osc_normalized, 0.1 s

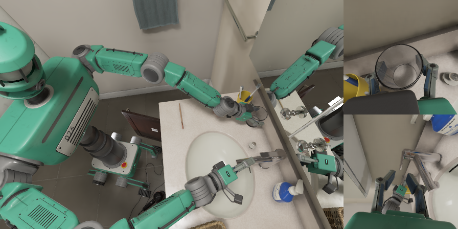R 798 -30 189, 77 63 -13, -13 -4 -99, 29. L 876 237 83, 84 20 -50, 23 -97 0, 76. Base. Camera 609 -221 828, -18 46 -87, 97 22 -9

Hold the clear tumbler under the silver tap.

[0.000, 0.000, 0.000, 0.000, 0.000, 0.000, 0.50, -0.003, 0.002, 0.002, 0.000, 0.000, 0.000, -0.13, 0.000, 0.000, 0.000]
